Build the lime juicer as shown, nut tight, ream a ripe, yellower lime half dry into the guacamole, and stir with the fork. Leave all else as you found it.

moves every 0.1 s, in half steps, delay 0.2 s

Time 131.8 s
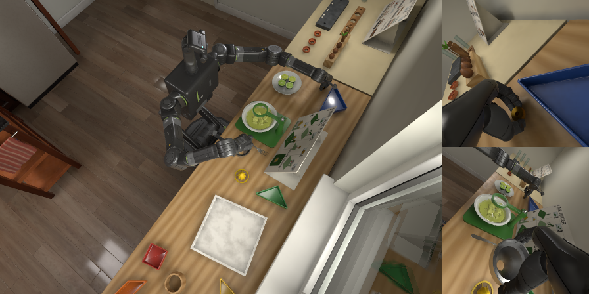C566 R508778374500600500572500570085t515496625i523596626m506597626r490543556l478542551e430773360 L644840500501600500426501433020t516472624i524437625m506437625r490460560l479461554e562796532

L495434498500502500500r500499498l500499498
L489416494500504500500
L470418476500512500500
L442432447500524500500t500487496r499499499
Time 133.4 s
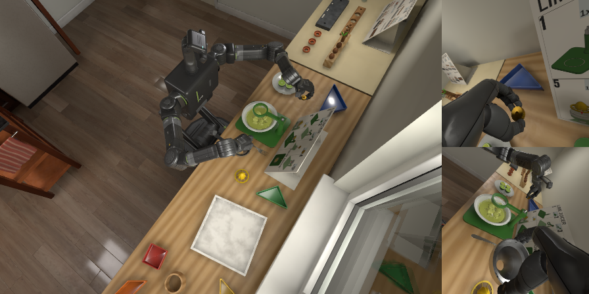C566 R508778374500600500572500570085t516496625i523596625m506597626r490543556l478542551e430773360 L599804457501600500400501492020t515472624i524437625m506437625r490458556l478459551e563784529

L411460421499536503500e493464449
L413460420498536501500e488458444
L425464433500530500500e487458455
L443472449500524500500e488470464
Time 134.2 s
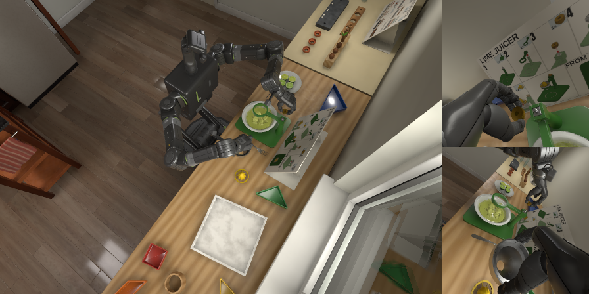C566 R508778374500600500572500570085t516496625i523597626m506597626r490543556l478542551e430773360 L568791429501600500406501534020t515472624i524437625m506437625r490458556l478459551e559767512

hold
Rt499519501
hold
hold
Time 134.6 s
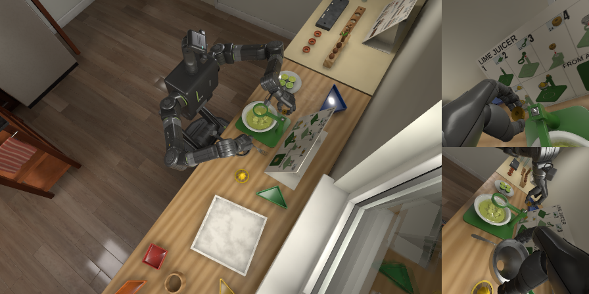C566 R508778374500600500572500570085t516496625i523597626m506597626r490543556l478542551e430773360 L568791429501600500406500535020t515472624i524437625m506437625r490458556l478459551e559767512

L500498504
hold
L500498504
hold
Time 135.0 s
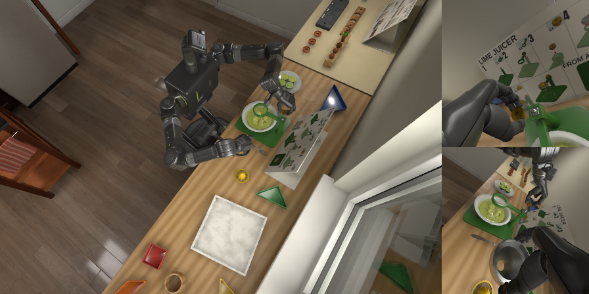C566 R508778374500600500572500570085t514497624i523597626m506597626r490543556l478542551e430773360 L568791429501600500406500535020t515472624i524437625m506437625r490458556l478459551e559767512

hold
L495504485
L492510471
L491516469
L494518481
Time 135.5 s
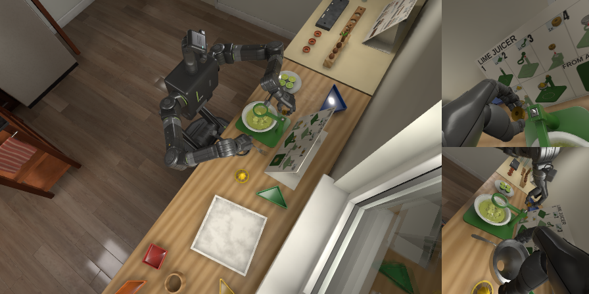C566 R508778374500600500572500570085t514497624i523597626m506597626r490543556l478542551e430773360 L568791427500600500406500535020t515472624i524437625m506437625r490458556l478459551e559767512

L497518493
L500516500
L499514503
L499514503
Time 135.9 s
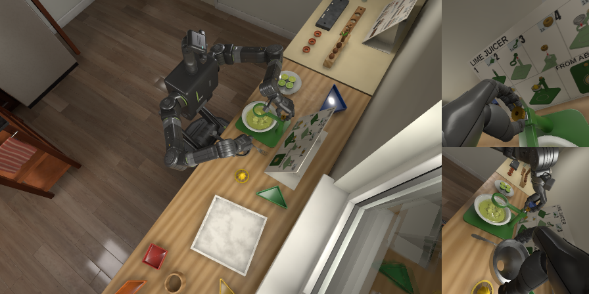C566 R508778374500600500572500570085t514497624i523597626m506597626r490543556l478542551e430773360 L567795423501600500406500535020t515472624i524437625m506437625r490458556l478459551e559769507

Rt502519502i499489501 L499508503
hold
hold
L499502503501548502500
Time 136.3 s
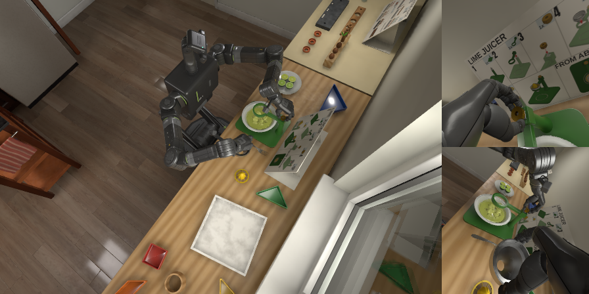C566 R508778374500600500572500570085t515496625i523596626m506597626r490543556l478542551e430773360 L567797423501600500406501535020t515472624i524437625m506437625r490458556l478459551e559771507

L499502503501594502500
L500502504501620502500
L497502503500622500500e511532550
L499502503500622500500
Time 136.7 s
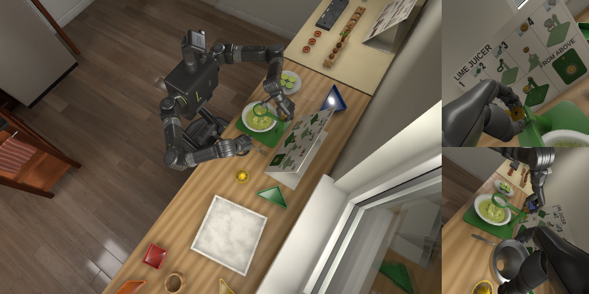C566 R508778374500600500572500570085t515496625i523597626m506597626r490543556l478542551e430773360 L567798423500600500427500568020t515472624i524438625m506437625r490458556l478459551e561773513

L499500503498618501500
L499500503498616501500
L499500503498618501500
L499500503500620500500
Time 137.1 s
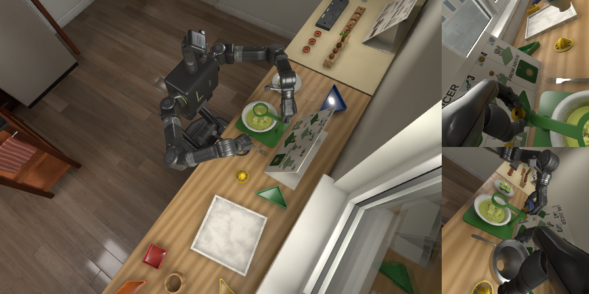C566 R508778374500600500572500570085t515496625i523597626m506597626r490543556l478542551e430773360 L566798424500600501500499600020t515472624i524437625m506437625r490458556l478459551e562779519

L499500503501616502500t500489498i499505499m500505498r500499500
L499500503501586502500t500495499i499502499m500502499
L497500503498542501500t499500500i500500499m500499500r500501500
Lt499501500i500499500r500501500
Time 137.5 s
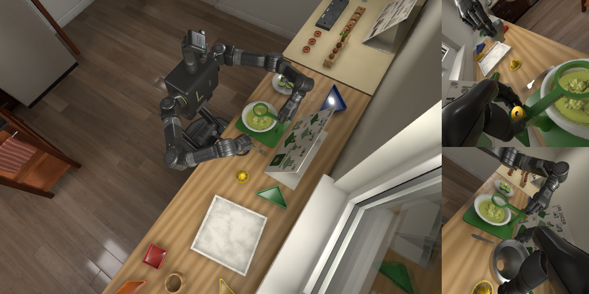C566 R508778374500600500572500570085t515496625i523597626m506597626r490543556l478542551e430773360 L566798424500600501571499571020t516472624i524437625m506437625r490457556l478459551e559780505

Lt499501499i500498500m500498500
Rt500519502 Lt499502499i500498500m500497500
Lt500504500i500495500m500495500
L499498503t500505500i500494500m500492500r500502503l501502502
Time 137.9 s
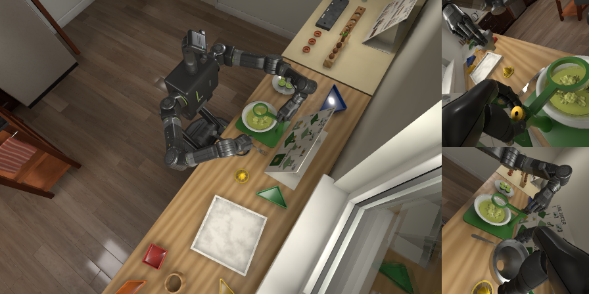C566 R508778374500600500572500570085t515496625i523597626m506597626r490543556l478542551e430773360 L566798424500600500577500564024t516474624i524435625m506435625r490458556l478459551e558779500

Lt500503501i500495501m500495500r500501506l500502505
Lr500501504l500501504
Lr500500502l500500502
Lr500499504l500499503
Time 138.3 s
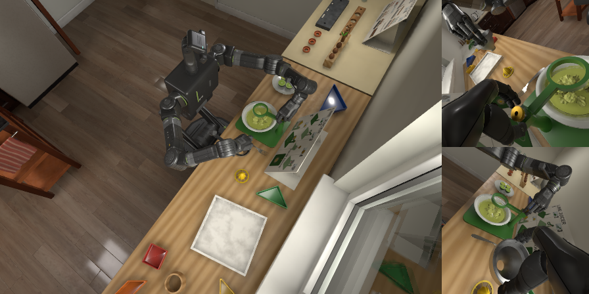C566 R508778374500600500572500570085t515496625i523596626m506597626r490543556l478542551e430773360 L566798424500600500577500563036t515479624i524429625m506428625r490460560l478461554e558779500

hold
Lr500500504
Li500499500l501500501
hold
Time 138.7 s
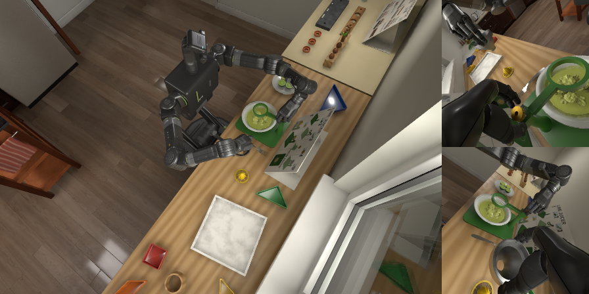C566 R508778374500600500572500570085t515496625i523596626m506597626r490543556l478542551e430773360 L566798424500600500577500563036t515479624i524428626m506428625r490459564l478460558e558779500

L498496496
L497494479500498500500l500501501
L492494466500496500500
L486496467500494500500
L479496477500494500500t500498500
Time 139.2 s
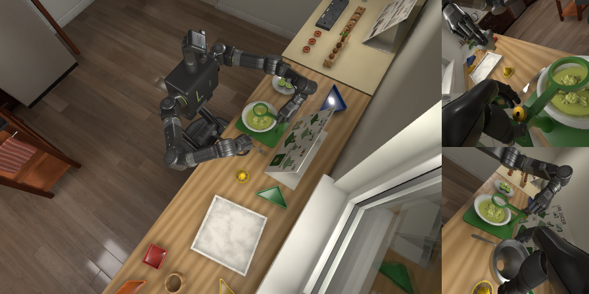C566 R508778374500600500572500570085t515496625i523596626m506597626r490543556l478542551e430773360 L566797422500600500577500564036t515479624i524427626m506428625r490460566l479460559e557778498

L474498485500494500500t500494499e499496498
L473498492t502491499
L470496502500496500500t505490499
L473496512498494501500t508490499
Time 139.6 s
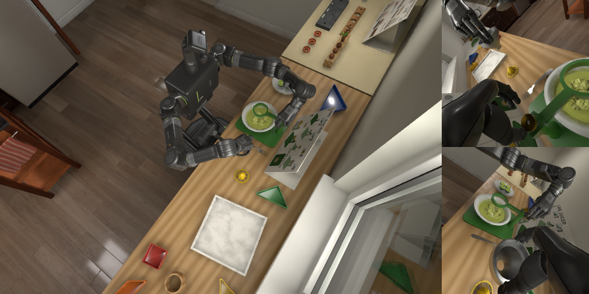C566 R508778374500600500572500570085t515496625i523596626m506597626r490543556l478542551e430773360 L564797417500600500574500567043t511486625i524427626m506428625r490460566l478461559e555777495

L479498522t510492500
L487498530501494502500t514495500
L498498531501492502500t512501501
L510500528500492500500t506505501
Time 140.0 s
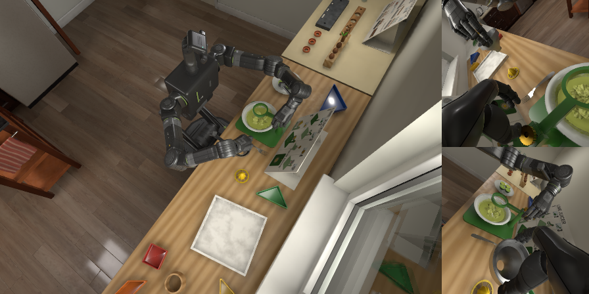C566 R508779373500600500572500570085t515496625i523596626m506597626r490543556l478542551e430773360 L559797417500600500573500568029t509472622i524427626m506428625r490460566l478461559e557779499

L520500520500494500500t502506501
L525500511500494500500t499507502
L527500501500494500500t496508502
L524500494t494509502
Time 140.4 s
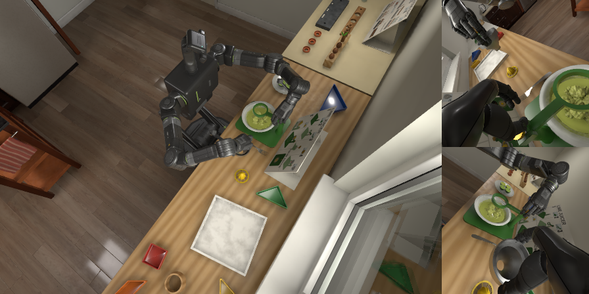C566 R508778374500600500572500570085t515496625i523596626m506597626r490543556l478542551e430773360 L560797422500600500570500572029t523472623i524427626m506428625r490460566l478461559e559780503

L520500485500496500500t492507501
L513500479500496500500t491503500
L504500474500494500500t490498499
L491498475t490494499
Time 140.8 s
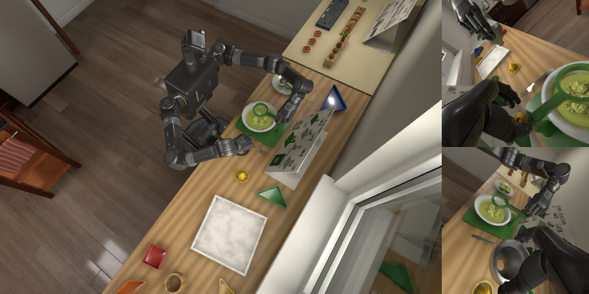C566 R508778374500600500572500570085t515496625i523596626m506597626r490543556l478542551e430773360 L565797421500600500567500574041t524484625i524427626m506428625r490460566l478461559e558779502

L480496480497496499500t492491499
L473494488497496499500t496490499
L472496497500496500500t501491499
L473496508500496500500t505491499
